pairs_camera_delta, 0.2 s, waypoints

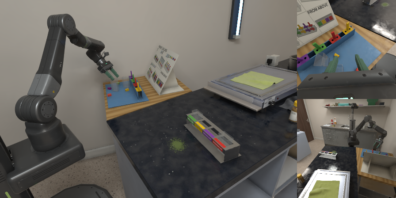R -239 -155 1310, 67 74 7, -37 41 -83, 54. Base. Camera 1366, -8 -89 -45

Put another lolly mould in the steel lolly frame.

position x=-24 y=-13 z=+29 rotation rx=+1.4 ry=-1.8 rz=+0.0 | base forward=+0 left=+0 turn_left=+0.0
